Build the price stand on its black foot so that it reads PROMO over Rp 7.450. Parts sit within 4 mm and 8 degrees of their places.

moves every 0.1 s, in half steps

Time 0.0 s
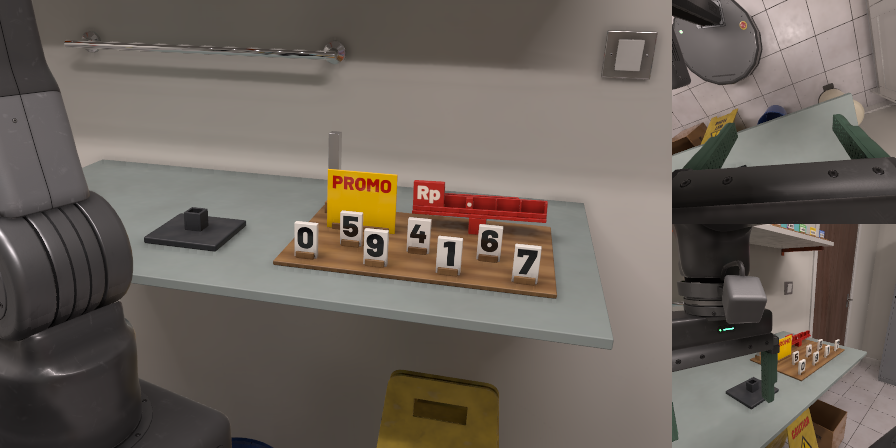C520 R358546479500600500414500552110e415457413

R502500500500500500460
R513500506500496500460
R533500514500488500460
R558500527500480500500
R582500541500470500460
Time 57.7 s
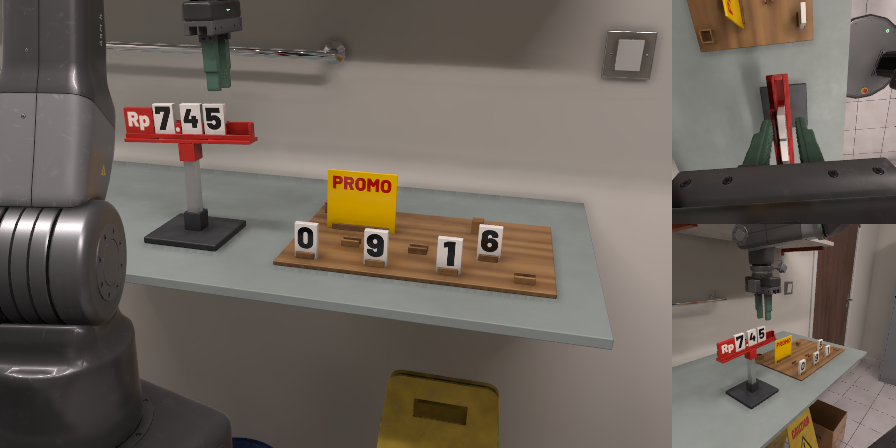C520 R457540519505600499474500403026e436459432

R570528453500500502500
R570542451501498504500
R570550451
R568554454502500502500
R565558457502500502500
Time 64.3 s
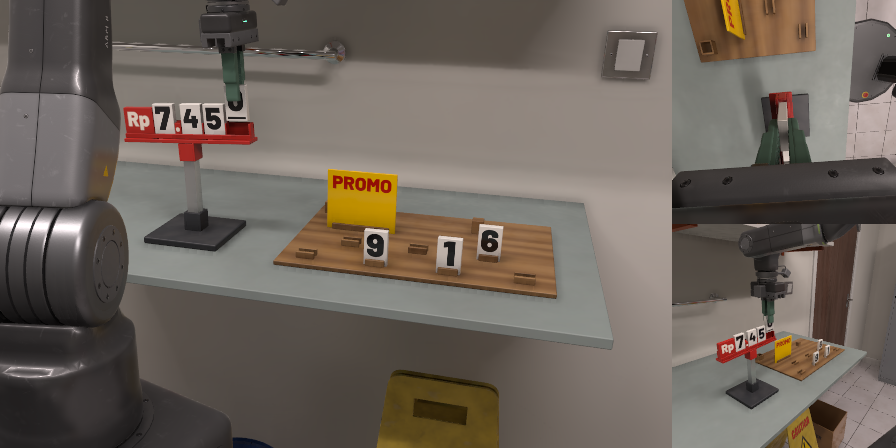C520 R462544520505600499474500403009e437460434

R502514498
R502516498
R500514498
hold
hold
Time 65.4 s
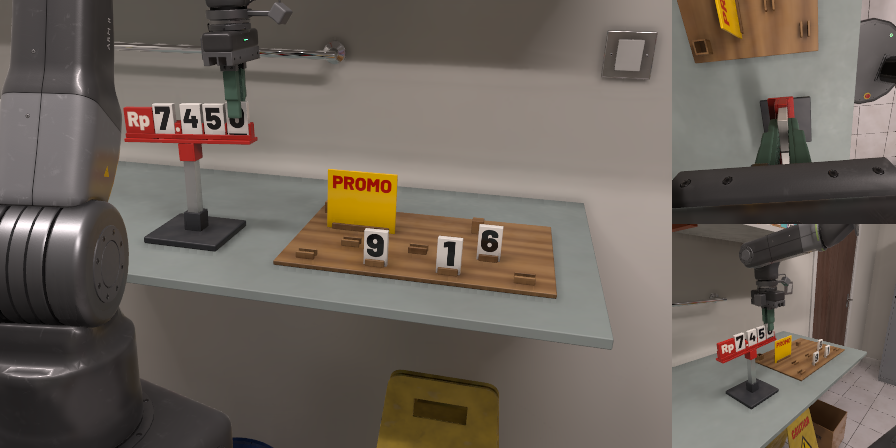C520 R462551520506600498474500403009e437461437

R500502498
hold
hold
hold
hold
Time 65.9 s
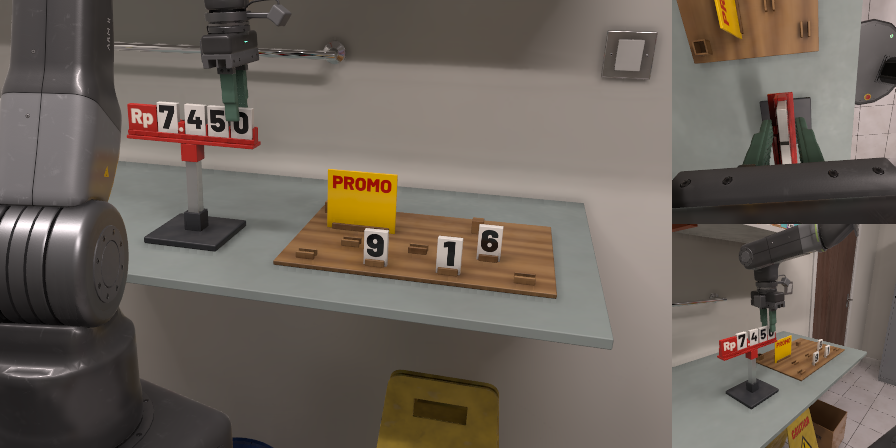C520 R462552520506600498474500403026e437461437

hold
hold
R500490498
R500482498
R498470498
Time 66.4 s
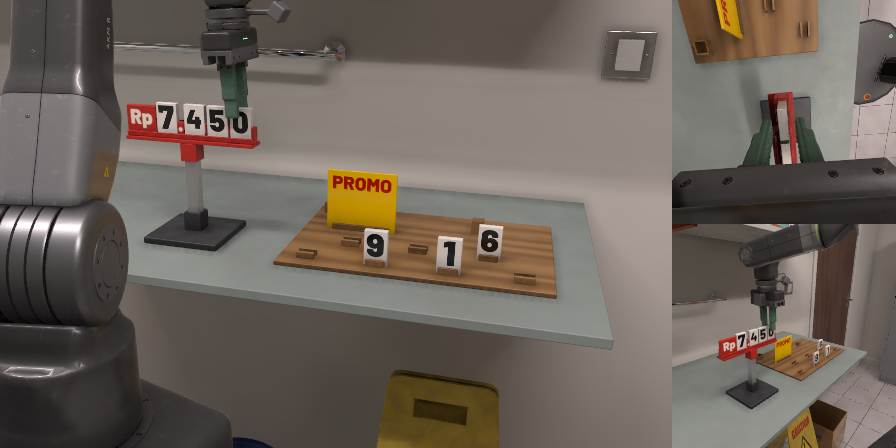C520 R462550520506600498474500403026e437461436

R500460498
R512452500
R531454502500500502506
R560484506
R584518512501500504500
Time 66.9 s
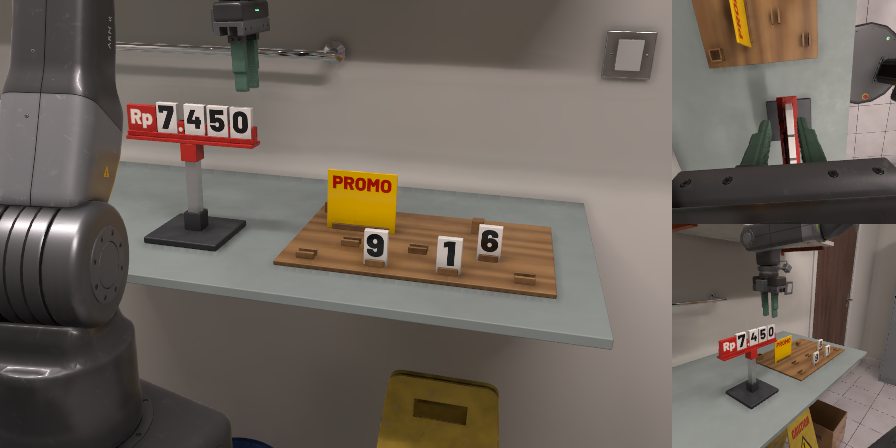C520 R469540521505600499474500403032e440461436

R593542514
R592554512502500502500
R588560511502498502500
R588562511
R588562511500500502500
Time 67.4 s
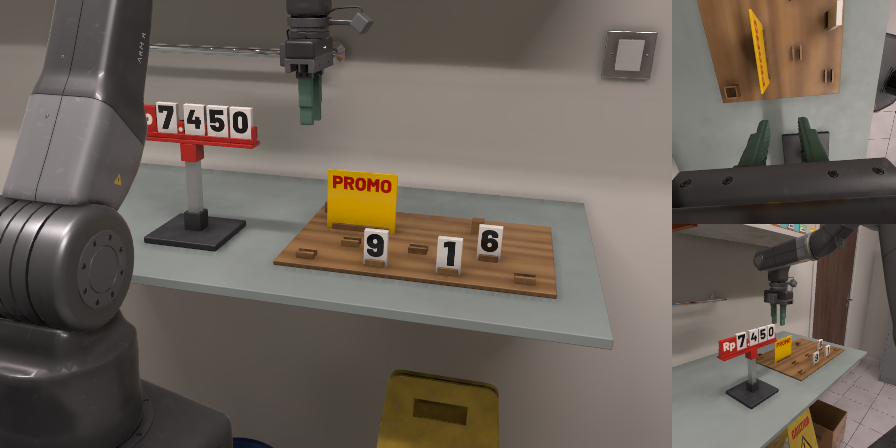C520 R494555525502600500475500403032e451467448

R585560510500500502500
R577556509502500502500
R563550508502500502500
R538538505
R515526501
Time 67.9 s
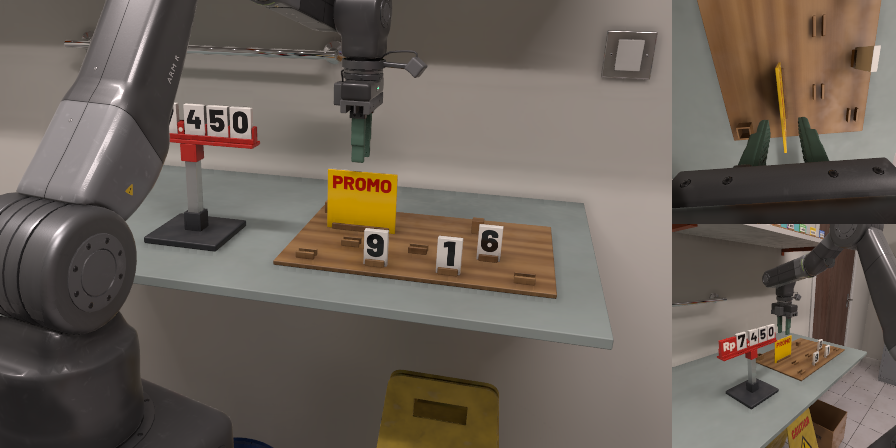C520 R513570528500600500475500403032e463476458

R502512498
hold
hold
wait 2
R498498500
hold
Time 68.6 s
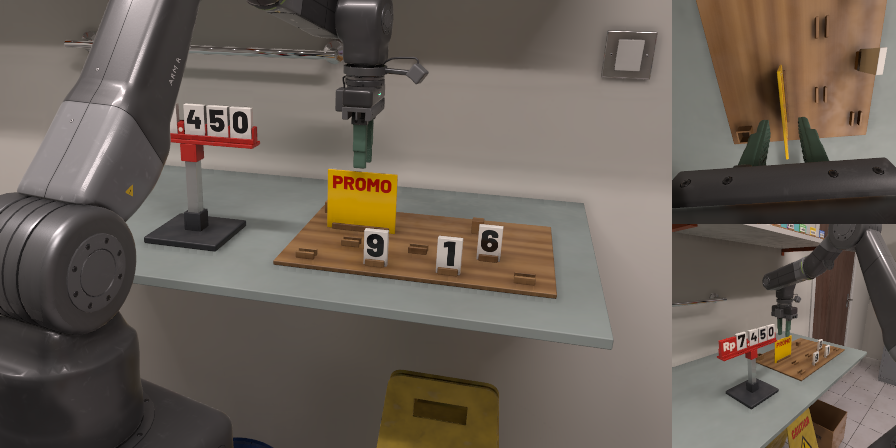C520 R513572528500600500475500403032e463477458

hold
hold
R498512498
R498528498
R498542498
R500548498
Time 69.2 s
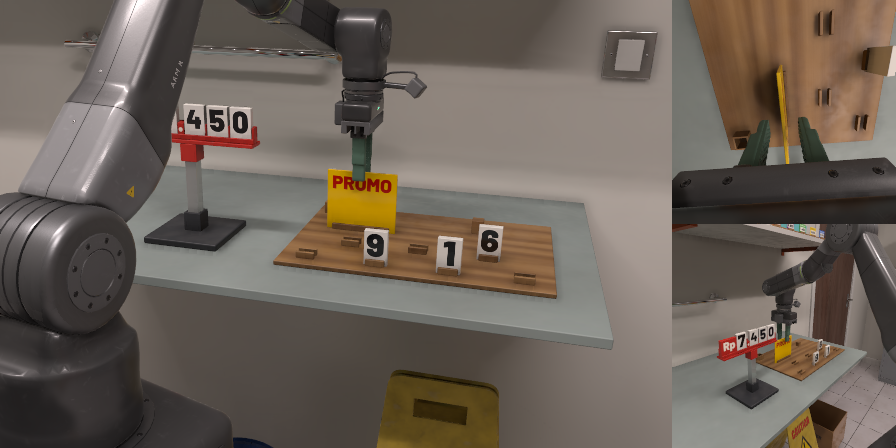C520 R513579528500600500475500403032e464478460

R500546498
R500534498
R498518498
hold
hold
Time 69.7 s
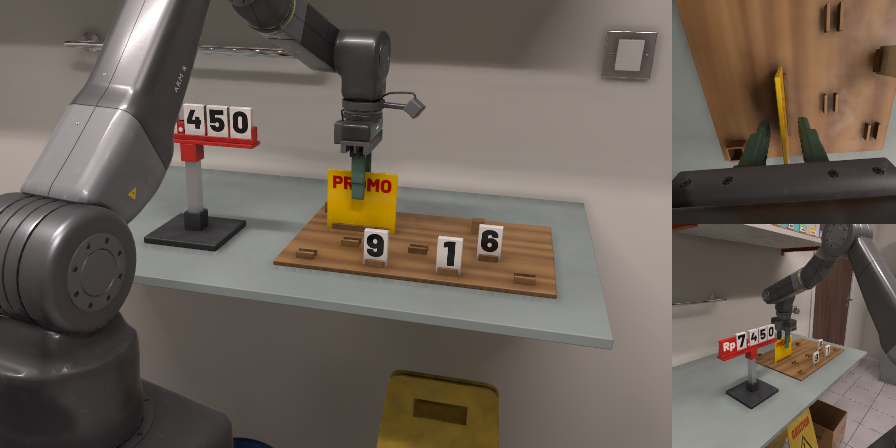C520 R512585529500600500475500403032e465481463

R500498498502500500468
hold
hold
R500498498
hold
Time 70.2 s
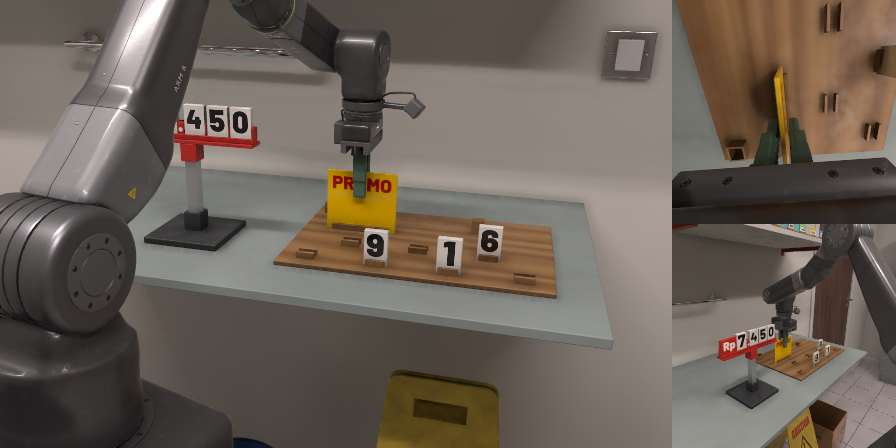C520 R513585528500600501475501403004e465481463

hold
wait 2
R500480498
R496460499
R479450506
R456448517
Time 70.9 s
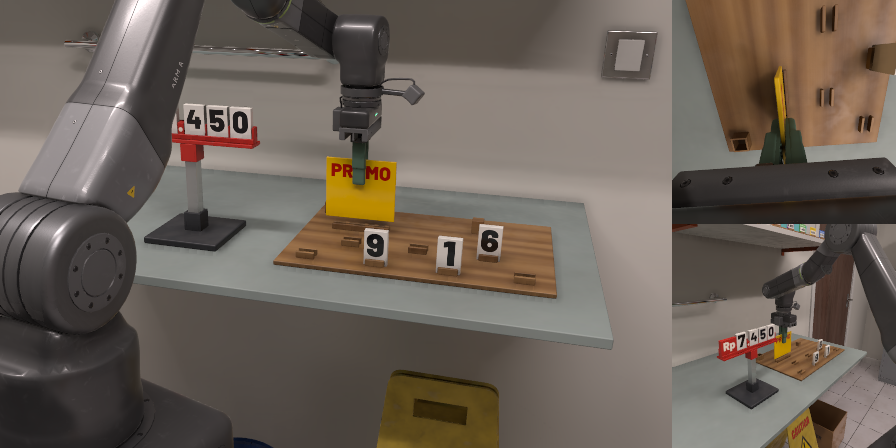C520 R511578529500600501475501403003e463478460

R434446525
R420446530
R414446531
R412446530
R411444524
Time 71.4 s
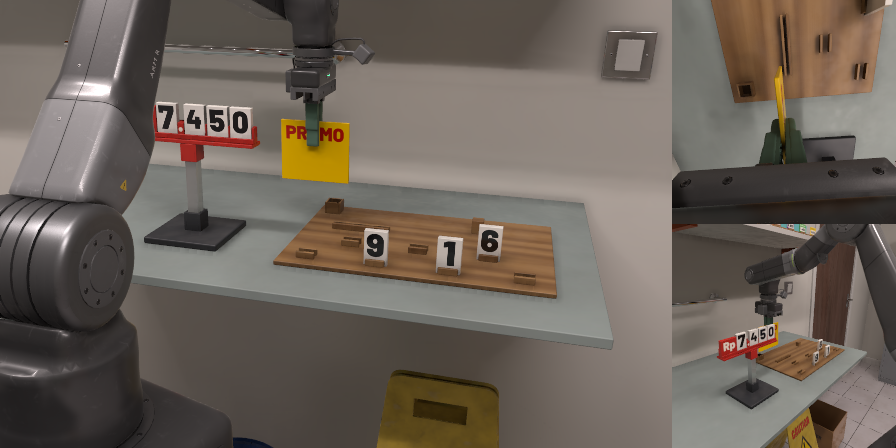C520 R490564537501600501475501403003e451474458

R412444518
R412442507
R412442497
R413440483498502500500
R415442474
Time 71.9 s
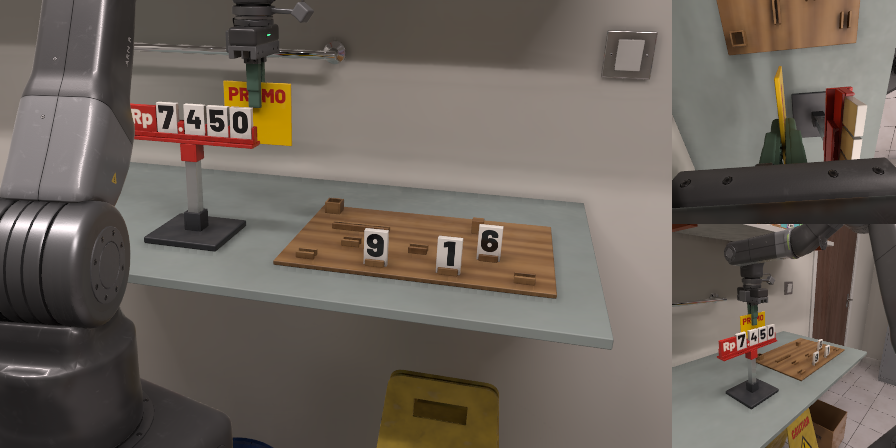C520 R466548539501600500474501403003e440468451

R418442467
R421444461
R431450463
R443464469500500502500
R465488478
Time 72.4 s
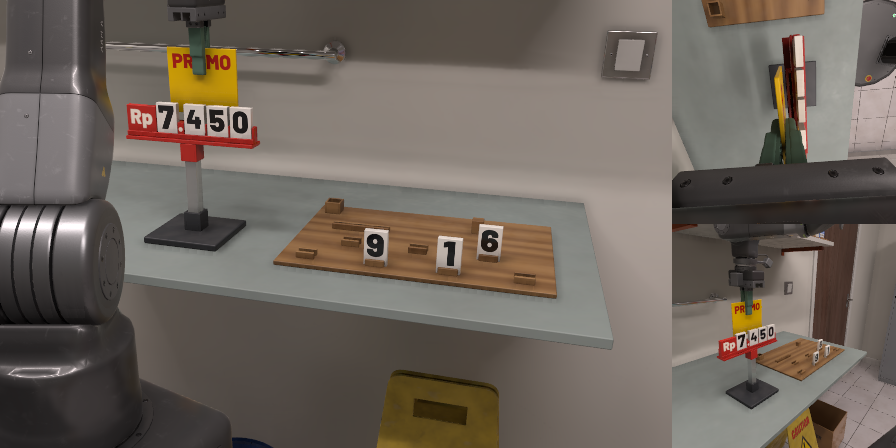C520 R447536531501600500474501403003e433462439

R483506487
R495508495
hold
hold
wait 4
R501500496
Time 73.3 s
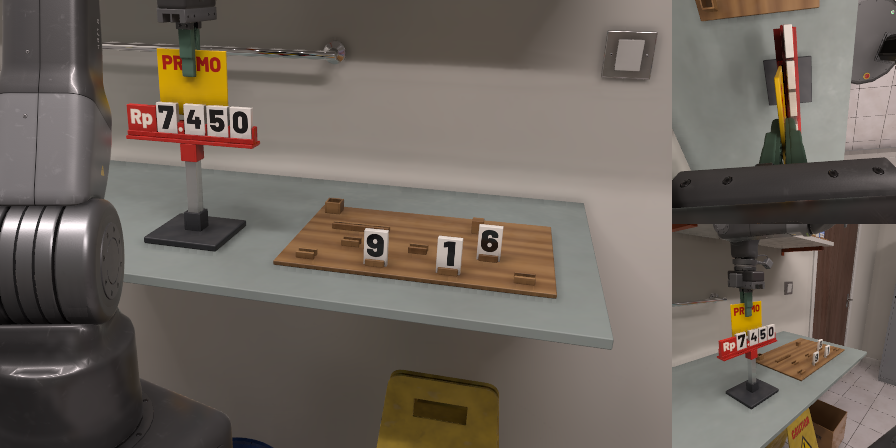C520 R443536529500600500474500403003e432461438

hold
R501498496
hold
R502498498
hold
R499504496
R497508496
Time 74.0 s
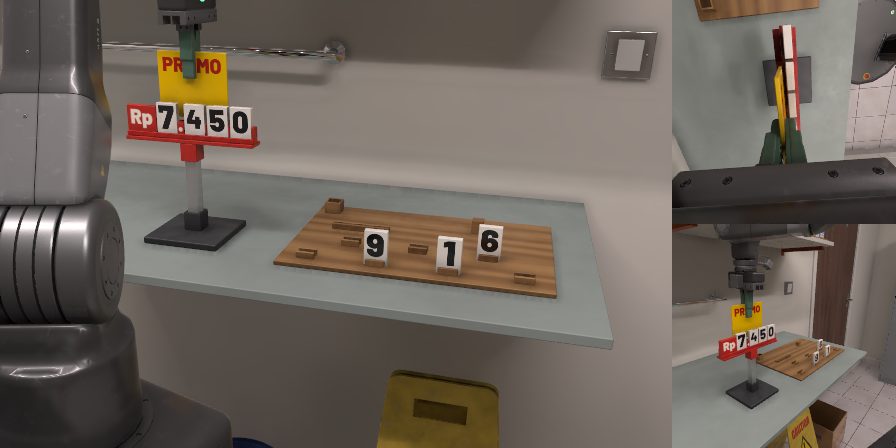C520 R443537528500600500474500403003e433461438

R499514496
R501516496
R501510496
R500502498
hold
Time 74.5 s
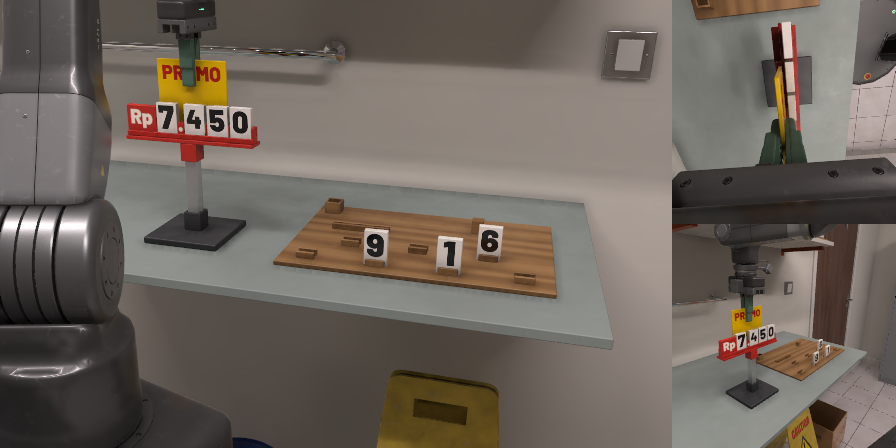C520 R443540528500600500474500403003e432461438

hold
R502508498
R502518498
R501522496
R501520496500500500521
R500512498
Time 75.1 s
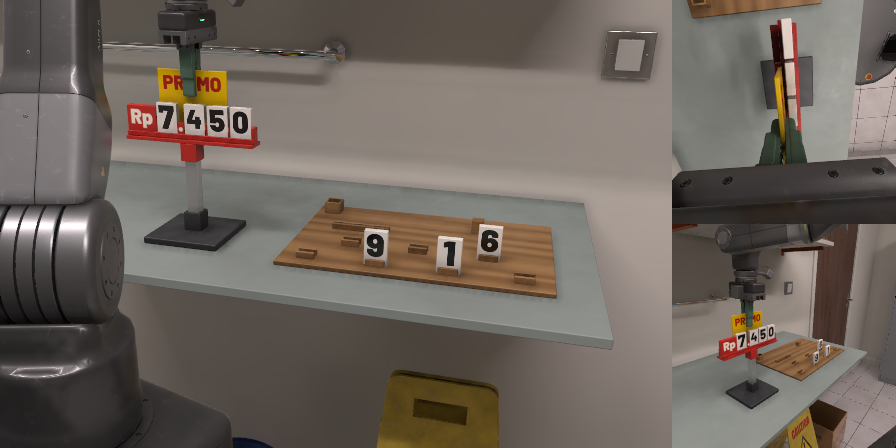C520 R443544528500600500474500403003e432462439

hold
hold
hold
hold
hold
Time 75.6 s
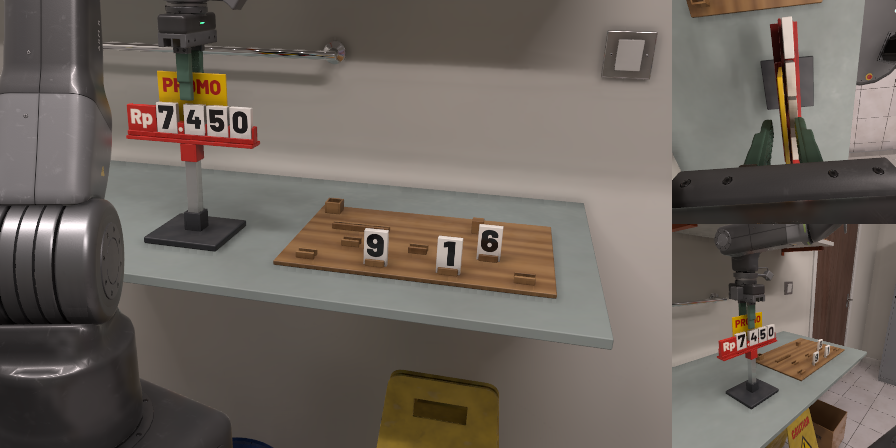C520 R443545528500600500474500403024e432462439

hold
hold
hold
R509488494
R519478492
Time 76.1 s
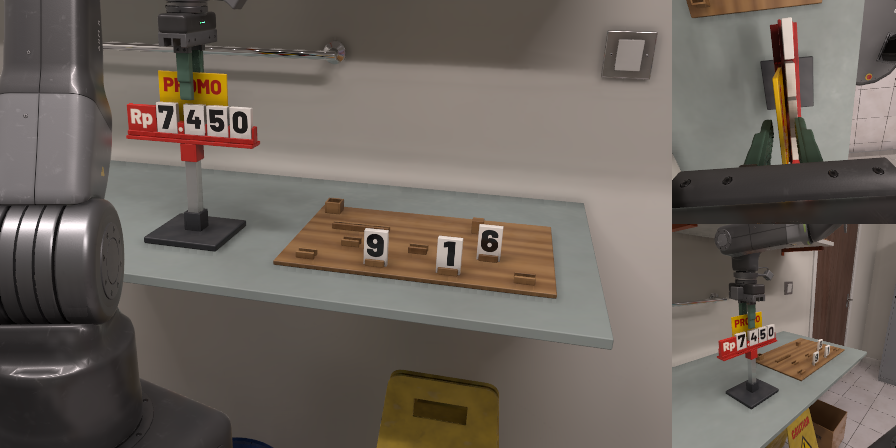C520 R444544528500600500474500403024e433462439

R536482487
R552490484
R564496481
R563498479
R560498476
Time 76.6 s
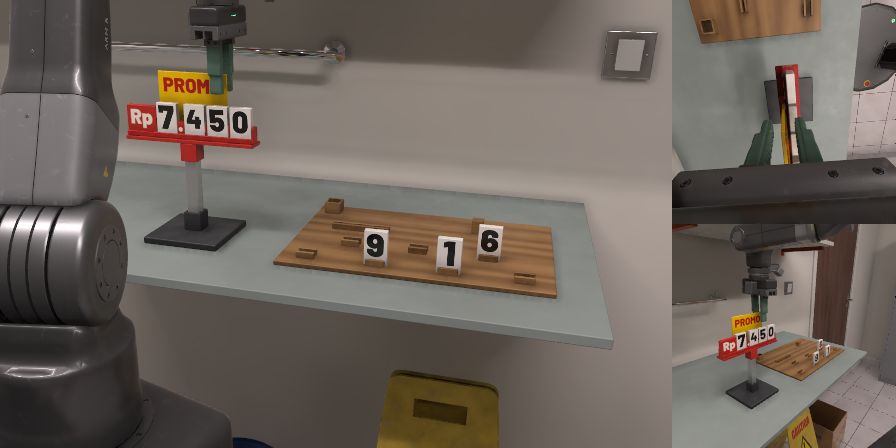C520 R457542524500600500474500403024e437461437

R553496467500500500540
R532498447500500500540
R508498425500500500540
R488496409500500498540
R478496400500500498540
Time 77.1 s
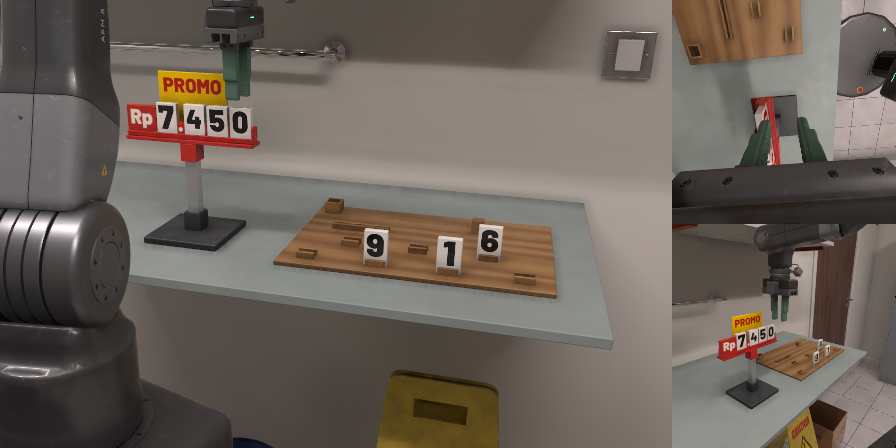C520 R464542508500600500474500403041e438457423

R474498399500500500540
R475500403498500500540
R480500422498500500540
R486500448500500500540
R493500475500500500523
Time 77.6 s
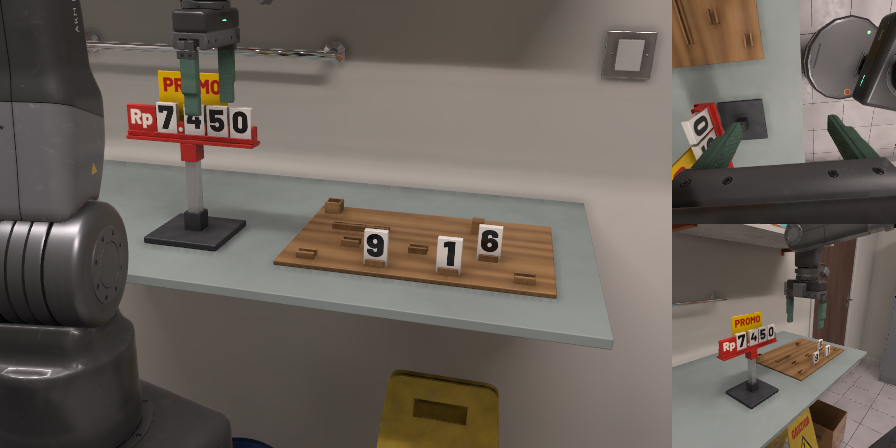C520 R458542486500600501474501403105e435454401

hold
R500500500
hold
hold
hold
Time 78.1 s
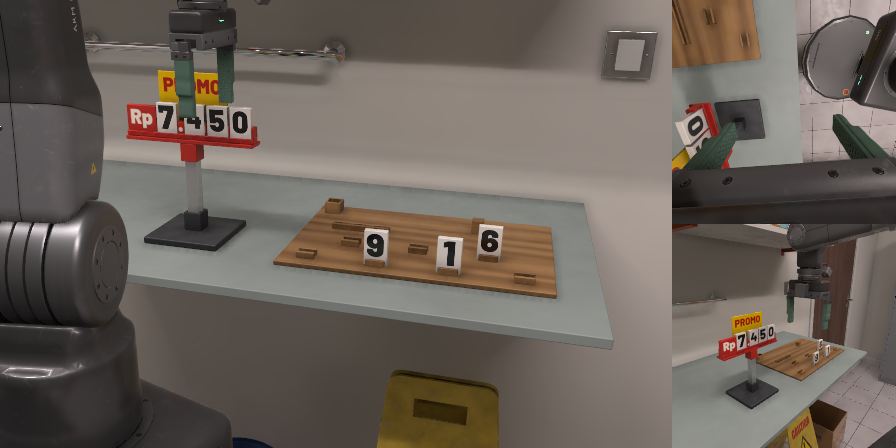C520 R458542485500600500474500403110e435454400

hold
hold
R500500500
hold
hold
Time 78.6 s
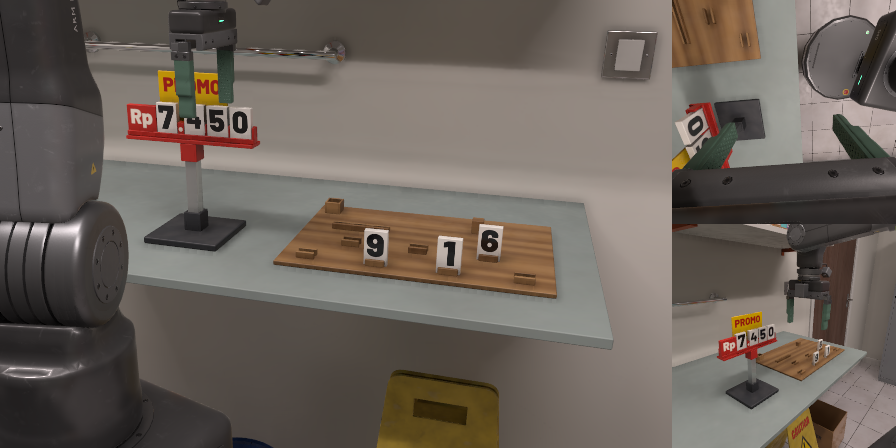C520 R458542485500600500474500403110e435454401

done
